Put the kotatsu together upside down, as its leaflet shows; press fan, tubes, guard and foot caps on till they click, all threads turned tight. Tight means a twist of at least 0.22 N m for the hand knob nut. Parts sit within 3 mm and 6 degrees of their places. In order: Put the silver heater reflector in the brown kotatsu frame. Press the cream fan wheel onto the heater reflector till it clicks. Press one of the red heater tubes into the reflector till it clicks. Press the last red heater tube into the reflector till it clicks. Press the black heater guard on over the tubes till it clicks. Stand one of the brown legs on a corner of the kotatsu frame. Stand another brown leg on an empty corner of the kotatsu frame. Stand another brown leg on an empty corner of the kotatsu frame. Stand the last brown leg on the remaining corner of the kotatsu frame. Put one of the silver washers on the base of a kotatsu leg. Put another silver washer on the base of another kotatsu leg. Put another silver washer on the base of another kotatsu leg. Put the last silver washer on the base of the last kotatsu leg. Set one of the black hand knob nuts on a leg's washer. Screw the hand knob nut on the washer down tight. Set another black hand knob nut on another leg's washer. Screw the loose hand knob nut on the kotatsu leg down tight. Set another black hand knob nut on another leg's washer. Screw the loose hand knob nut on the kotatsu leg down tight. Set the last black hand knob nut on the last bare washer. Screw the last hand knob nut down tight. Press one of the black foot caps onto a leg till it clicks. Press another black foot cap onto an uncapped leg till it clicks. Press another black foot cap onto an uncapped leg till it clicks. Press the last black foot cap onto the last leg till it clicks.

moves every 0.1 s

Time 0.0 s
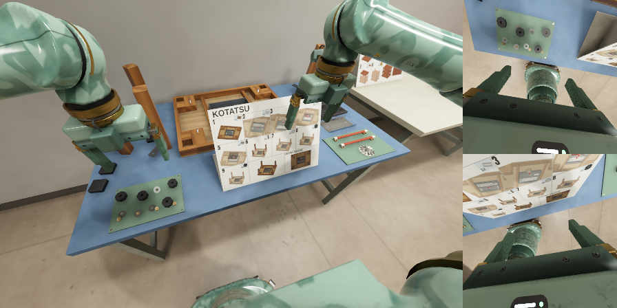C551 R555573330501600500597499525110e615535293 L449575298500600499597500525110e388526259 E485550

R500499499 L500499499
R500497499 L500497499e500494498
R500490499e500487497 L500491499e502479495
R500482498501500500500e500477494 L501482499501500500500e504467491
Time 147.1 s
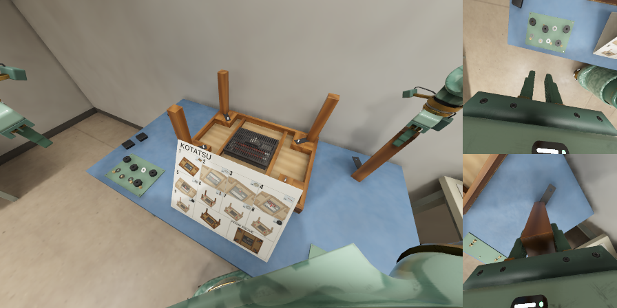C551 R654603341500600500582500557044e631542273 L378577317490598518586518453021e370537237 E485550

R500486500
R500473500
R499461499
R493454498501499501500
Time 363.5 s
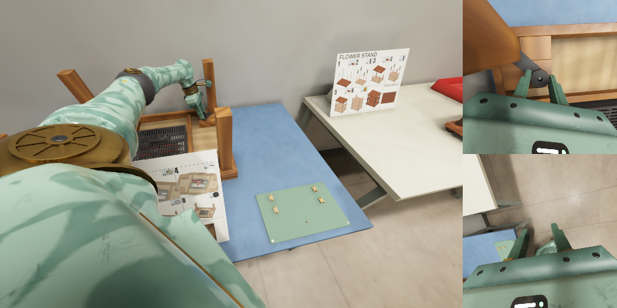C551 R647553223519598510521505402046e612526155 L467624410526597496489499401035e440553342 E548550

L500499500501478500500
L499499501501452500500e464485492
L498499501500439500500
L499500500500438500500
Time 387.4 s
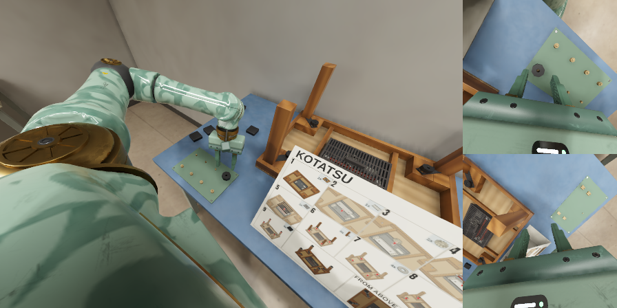C551 R647553224519598510521506402046e612527155 L497621325492597476405500530045e431547341 E548550

L502524495499505500500
L499516500
hold
L500500500
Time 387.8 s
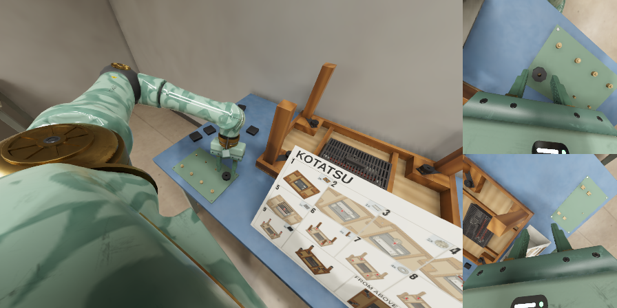C551 R647553224519598510521506402046e612527155 L497627325491596475405500532045e433549341 E548550

hold
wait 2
L499499500
L498499500
hold
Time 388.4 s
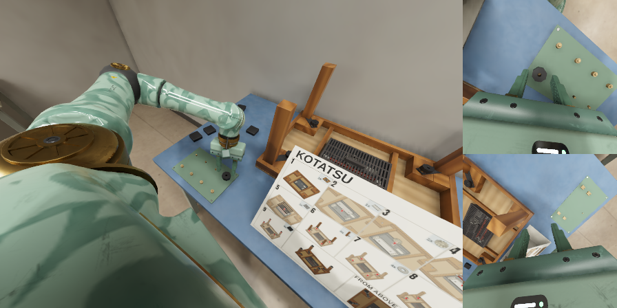C551 R647553224519598510521506402046e612527155 L497627325492596475405500532045e433549341 E548550

hold
hold
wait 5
L500507500
L500514501
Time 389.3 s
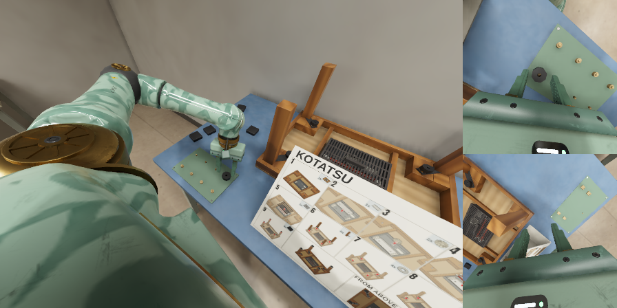C551 R647553224519598510521506402046e612527155 L497629325492596475405500532045e433550341 E548550

L500518501501499500500
L500517500
L500514500
L499509500
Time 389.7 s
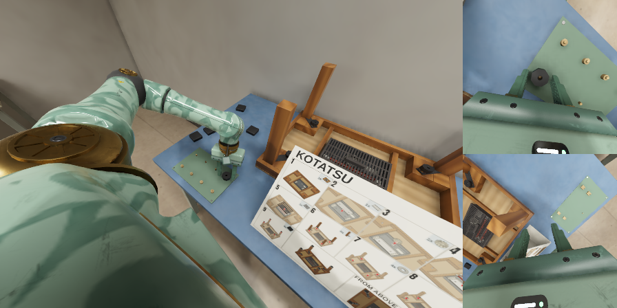C551 R647553224519598510521506402046e612527155 L497635326492597476405500531045e435552341 E548550

L499505500
hold
hold
L500499499500500500460
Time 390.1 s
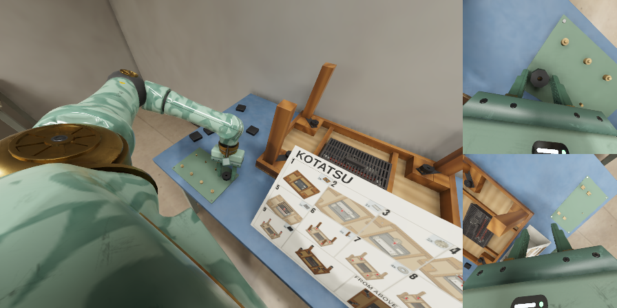C551 R647553224519598510521506402046e612527155 L496636326492597476405500531042e435553341 E548550

L500499499500500500460
L500499500500500500468
hold
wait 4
L500493499
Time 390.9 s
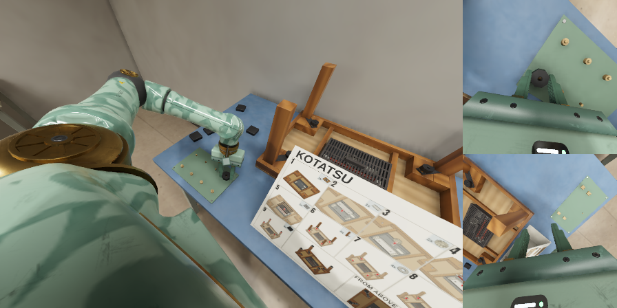C551 R647553224519598510521506402046e612527155 L496636325492597476405500531032e435553341 E548550

L500486499
L499476500
L499467500
L499454500
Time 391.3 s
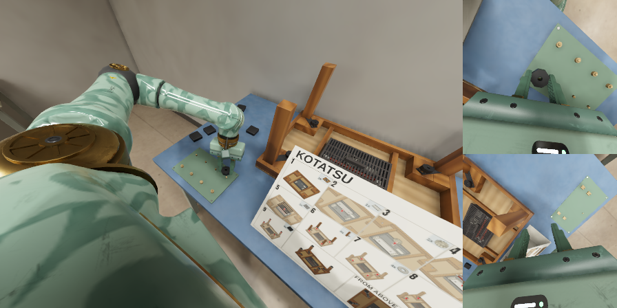C551 R647553224519598510521506402046e612527155 L496625326492597476405500531032e432549341 E548550

L500443501
L503439510499495500500
L506441522499490501500e497480500
L511453539499483501500e504483502
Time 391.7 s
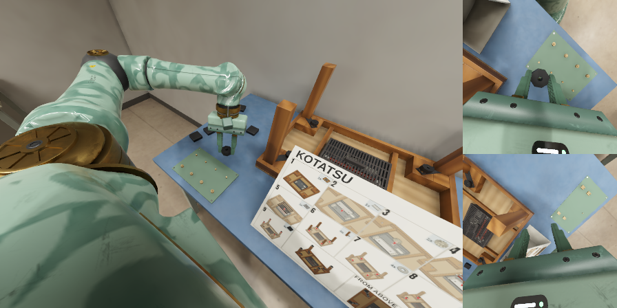C551 R647553224519598510521506402046e612527155 L498600332495597475402500522032e429542340 E548550

L516466552500476500500
L523479560500467500500
L528489561500460500500
L534499555500453500500
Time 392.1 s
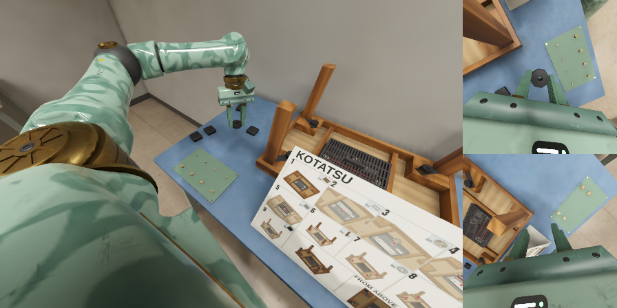C551 R647554224519598510521506402046e612527155 L509593356507596474404499473032e436539343 E548550

L536507546501449499500
L536512537501449499500e522498505
L535514531501450499500e523499505
L534514528501452499500
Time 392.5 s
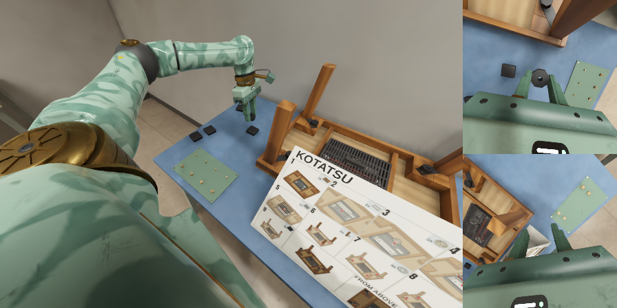C551 R647554224519598510521506402046e612527155 L523598370521597485445499416032e446539345 E548550

L530514525501456499500
L523511520501466499500
L515507513501478500500
L507503506501489500500
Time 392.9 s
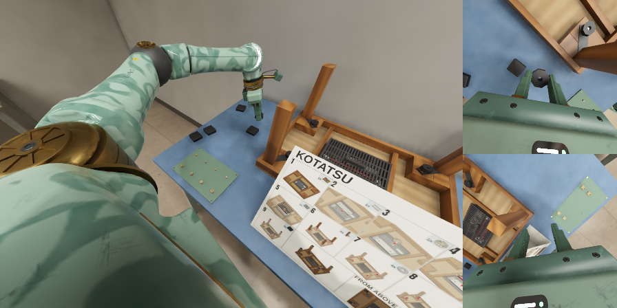C551 R647554224519598510521506402046e612527155 L532602378525597496485500401032e454540346 E548550

hold
hold
hold
B501499495
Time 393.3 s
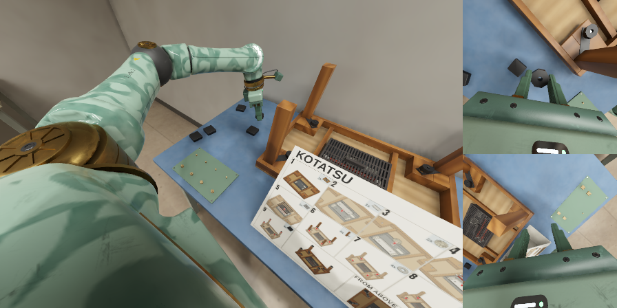C551 R647554224519598510521506402046e612527155 L532602378526597497486501401032e454540346 E548550

B504498487
B508497476
B512495466
B514493457
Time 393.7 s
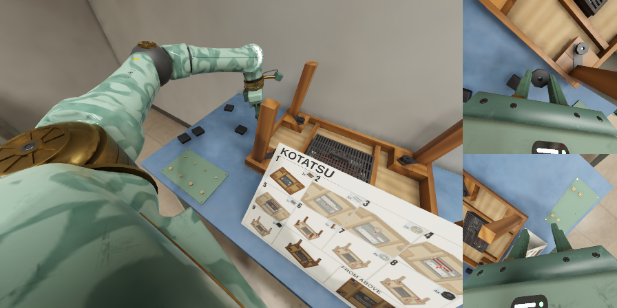C551 R647553224519598510521505402046e613527157 L532602378526597497486501401032e452540345 E548550

B517492449
B519491443
B520490438
B521489433
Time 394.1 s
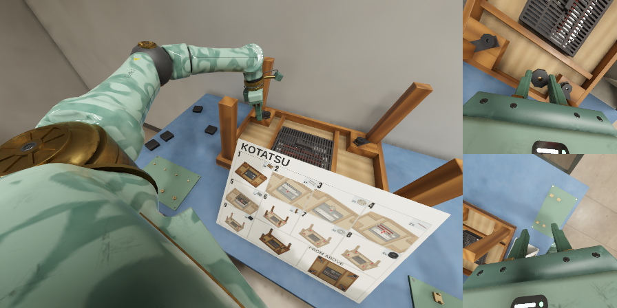C551 R647554224519598510521505402046e612527158 L532603378525597497486500401032e450540345 E548550

B522489432
B523489431
B522489433
B521489435
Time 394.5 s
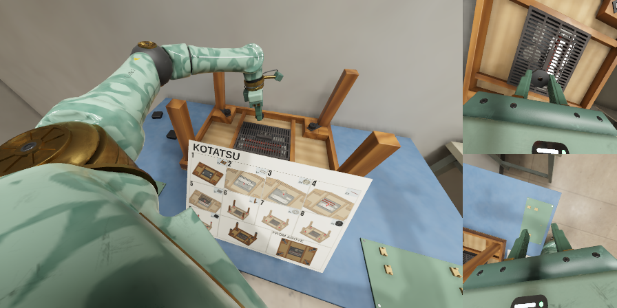C551 R647554224519598510521506402046e612527158 L532603378525597497486500401032e450540345 E548550

B520490440
B518491445
B515493453
B513494460
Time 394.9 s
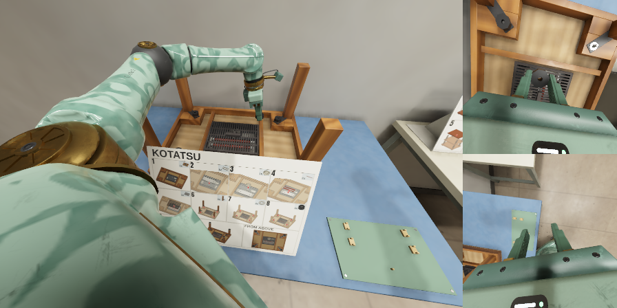C551 R647554224519598510521506402046e612527157 L532602378525597497486501401032e452540345 E548550

B510496470
B507497480
B503498491
hold
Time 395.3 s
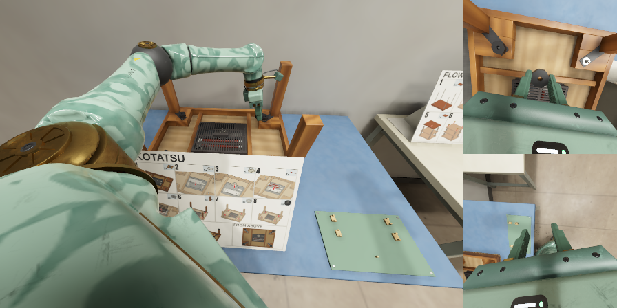C551 R647554224519598510521506402046e612527155 L532602378525597497486501401032e454540346 E548550

hold
hold
hold
hold
hold
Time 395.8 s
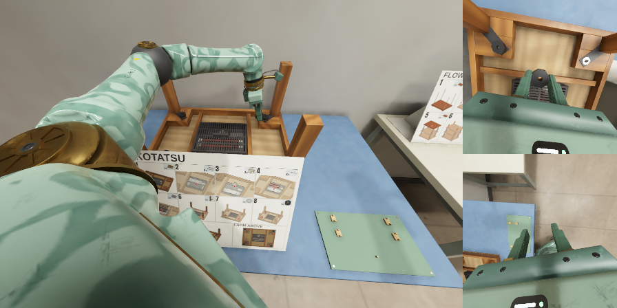C551 R647554224519598510521506402046e612527155 L532602378525597497486501401032e454540346 E548550

L503501489500497500500
L507502476500493500500
L511504457500486500500
L514506442499481500500
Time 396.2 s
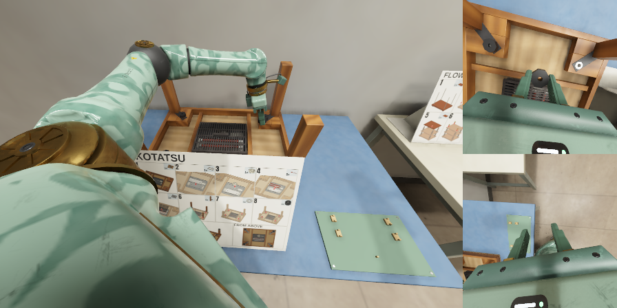C551 R647554224519598510521506402046e612527155 L534603369525597500496501400032e453539346 E548550

L515508434499479499500
L514510438499480499500
L509520452499485500500
L505529471499491500500e514506501
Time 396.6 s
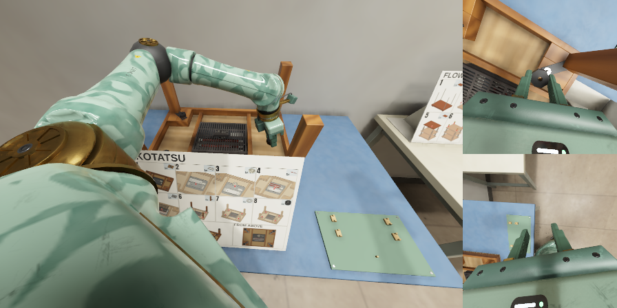C551 R647554224519598510521506402046e612527156 L540609345525597507523501403032e456539346 E548550

L501531487499496500500
L500524496
L499513500
hold
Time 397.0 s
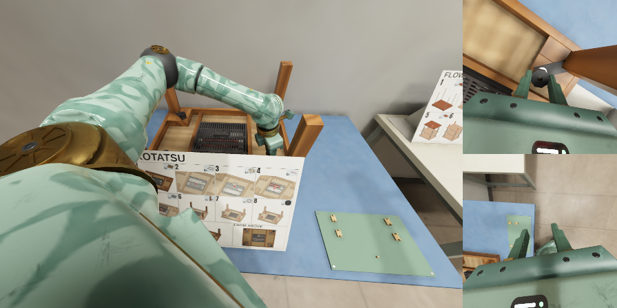C551 R647553224519598510521506402046e612527155 L540619341525597507527500404032e459542346 E548550

hold
L500499500
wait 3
L501499499
hold
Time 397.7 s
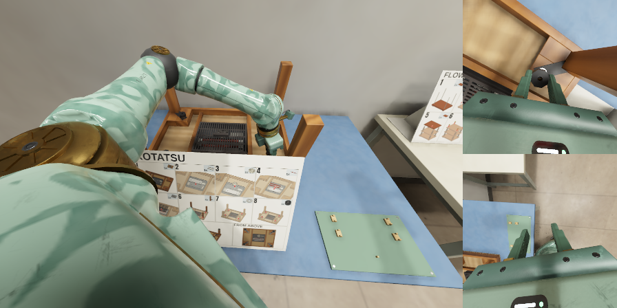C551 R647553224519598510521506402046e612527155 L540619341525597507527500404032e459542346 E548550

hold
hold
L499500500
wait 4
L501501498
L503502496
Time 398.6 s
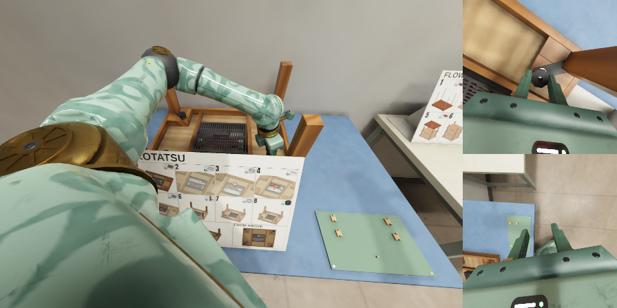C551 R647553224519598510521506402046e612527155 L541619341525597507527500404032e459542346 E548550

L503504496
L502505498
L501507499
L500508499
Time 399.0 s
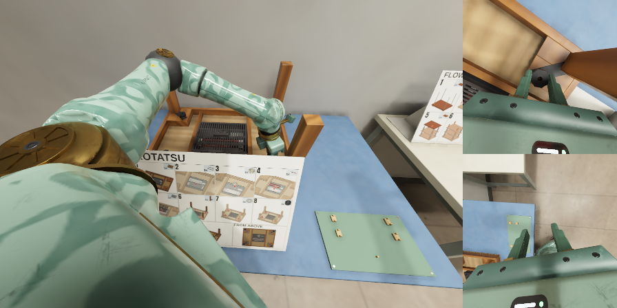C551 R647553224519598510521506402046e612527155 L542621340525597507527500404032e461543346 E548550

L500508499
L499506500
hold
L499501500
hold
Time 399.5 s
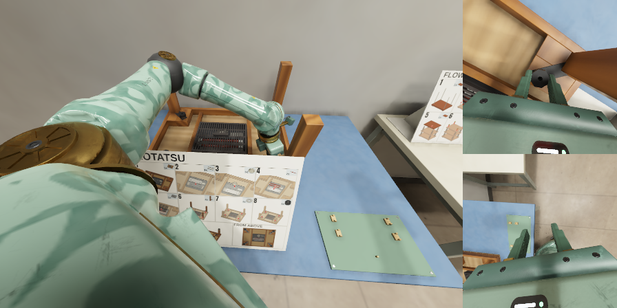C551 R647553224519598510521506402046e612527155 L542624340525597507527500404032e461544346 E548550

hold
L500500500500525500504
L500500500500550500500
L500500500501562500500
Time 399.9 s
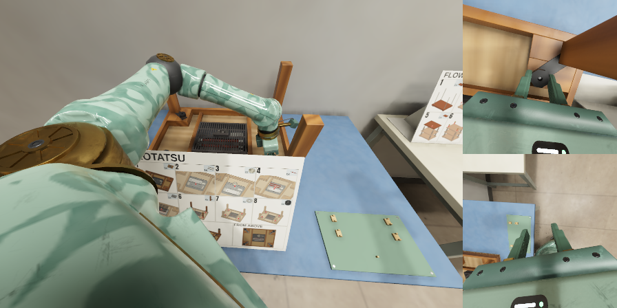C551 R647553224519598510521506402046e612527155 L542624340525597495482500402032e460546346 E548550

L499500500501562500500
L499500500501562500500
L499500500501563499500e520506498
L499500501502562499500
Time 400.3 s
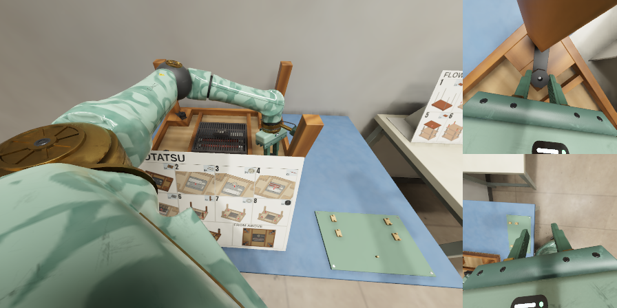C551 R647553224519598510521506402046e612527155 L542624339512596476412499452033e465549345 E548550

L499500501502563499500
L500500501501563499500
L500500501501558499500
L500500502501538498500
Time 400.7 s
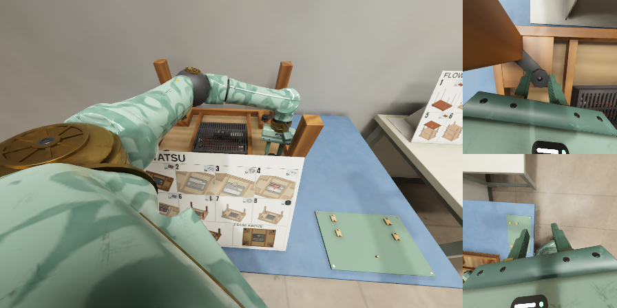C551 R647554224519598510521506402046e612527155 L541624339490596475406499534033e476552343 E548550

L500500502501511498512
L500500501501478499500e489495503
L501500500500452499500
L501498500500440499500
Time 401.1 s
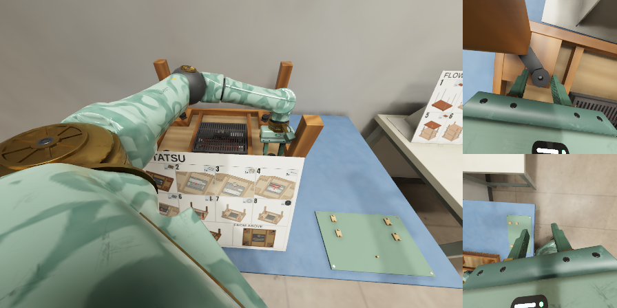C551 R647554224519598510521506402046e612527155 L542624340501597474400500494045e474552344 E548550

L500498500500438499500
L500498500500438499500e474490504
L500499500499438499500
L500499500499438499500
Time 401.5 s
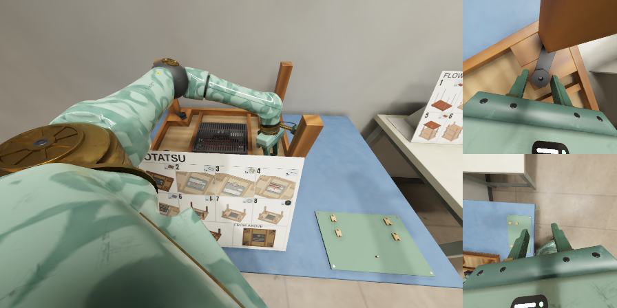C551 R647554224519598510521506402046e612527155 L542624340521597486441501419045e463548345 E548550

L500500500499437500500
L500499500499438500500
L500499500499443500500e505490501
L500499499499461499500
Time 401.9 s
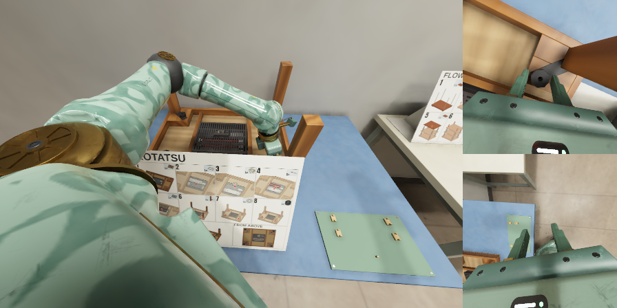C551 R647553224519598510521506402046e612527155 L542624340525597506520501402045e461544346 E548550

L500500500500486499484
L499500500500518500500
L499500499500544501500
L499500499501558501500
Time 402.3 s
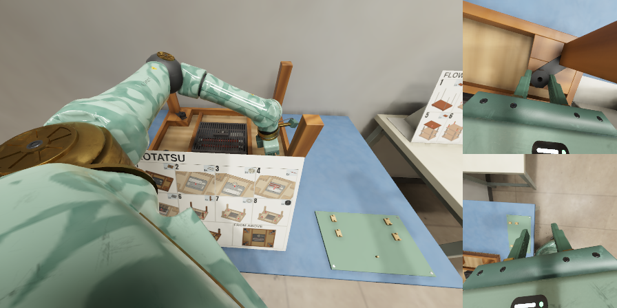C551 R647553224519598510521506402046e612527155 L542624340525597496487500401034e460545346 E548550

L499500500501561500491
L499500500501562500500
L499500501501563500500
L499500500501564499504e524507497
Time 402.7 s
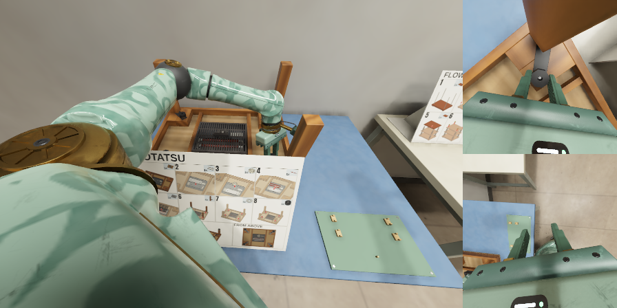C551 R647553224519598510521506402046e612527155 L542624339515597479421499439033e464549345 E548550

L499500501501563499500
L500500501501562499500
L500500501501561499500
L500500501501542499500
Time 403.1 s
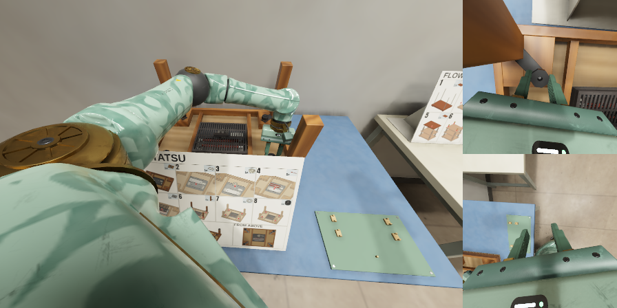C551 R647554224519598510521506402046e612527155 L541624339491596475405499532033e476552343 E548550

L500500501501517498512
L500500501501484498500e491496503
L500500500500456499500
L500499500500441500500
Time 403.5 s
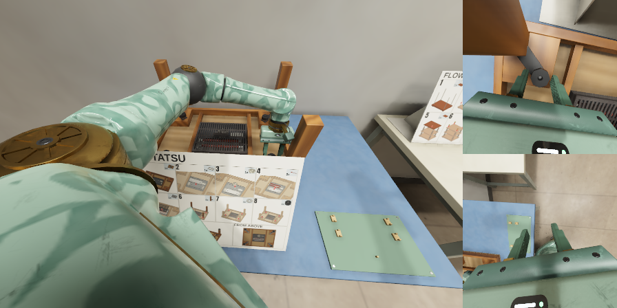C551 R647554224519598510521506402046e612527155 L542625340501597474400500499045e474551344 E548550

L500499500499438500500
L501498500499438500500e474490504
L500499500499438500500
L500499500500438499500
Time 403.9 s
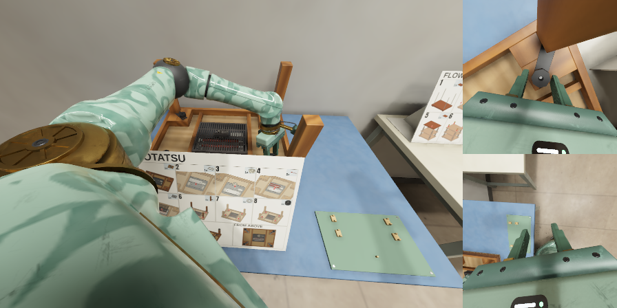C551 R647554224519598510521506402046e612527155 L542624340520597484438500422045e463548345 E548550

L500500500500438499500
L500499499499438500500
L500499500498439500500e504490501
L500499500499457499500
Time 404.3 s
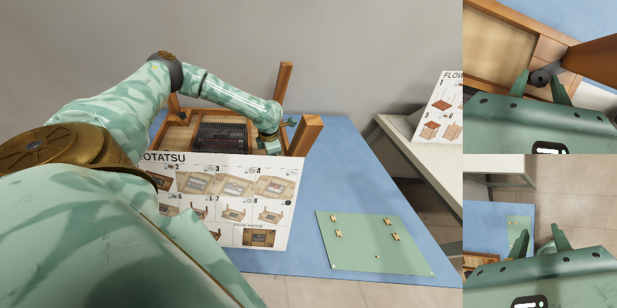C551 R647553224519598510521506402046e612526155 L542624340526597505519500402045e461544346 E548550

L500500500500481500484
L499500499500513500500
L499499499500539500500
L499499500501555500500
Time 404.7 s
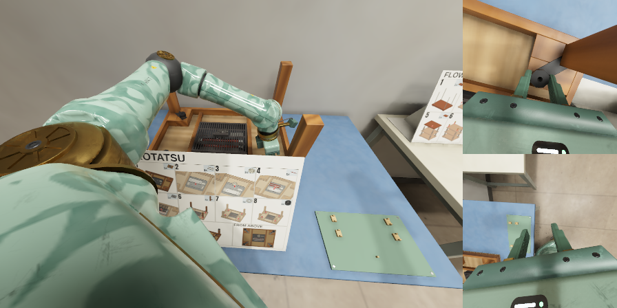C551 R647553223519598510521506402046e612526155 L542624339526597498492500400034e460544346 E548550

L499499500501561500500
L499499500501563500490
L499499500502563500500
L499499501502563500500e523506497
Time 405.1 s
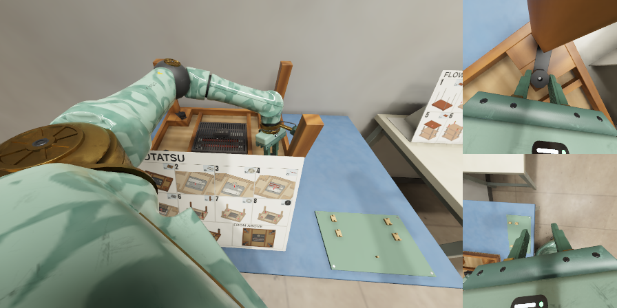C551 R647553223519598510521506402046e612526155 L541624339514596478417499444034e464548345 E548550

L499499501502563499500
L499499501501563499500
L500499502501562499500
L500499502501546499500e520503495
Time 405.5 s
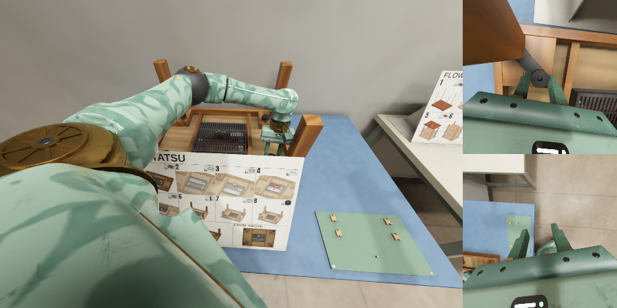C551 R647554224519598510521506402046e612527155 L541624339494596474402499520034e475552343 E548550

L500499502501523499500
hold
hold
L500499501501495499511
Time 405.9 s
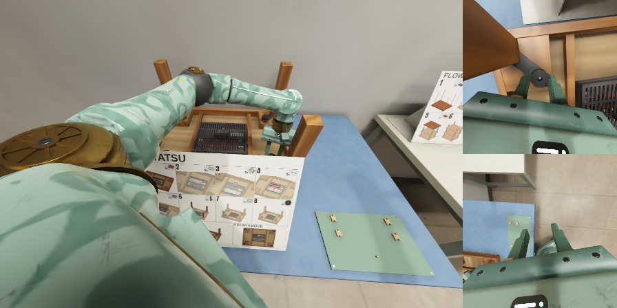C551 R647554224519598510521506402046e612527155 L541624339490596476408500539034e478552343 E548550

L500499501501475499500
L500499500500452499500
L500500500500439499500e472492506
L500499500499437500500
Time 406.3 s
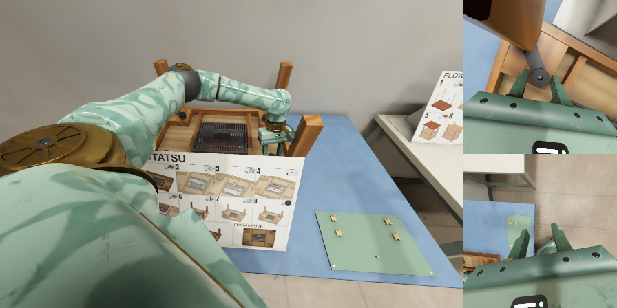C551 R647554224519598510521506402046e612527155 L542625340507597476404501473045e471550344 E548550

L500499500499437500500
L500499500499438500500
L500499500499438499500
L500499500499438499500e491488502
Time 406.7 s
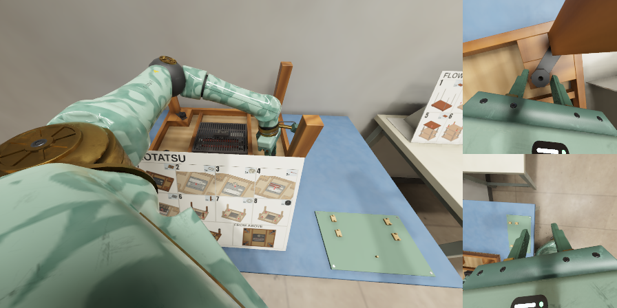C551 R647554224519598510521506402046e612527155 L542625340524597490462500408045e461547346 E548550

L500499500499439500500
L500499500499443500500
L500499500500462500500
L500499499500487500484
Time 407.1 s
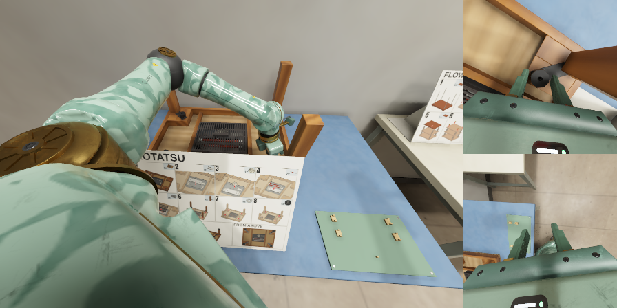C551 R647553223519598510521506402046e612527155 L542624340525597507526501403045e462543346 E548550

L500500499500518500500
L499501500500543500500
L499501499500558500500
L499501500501562500500
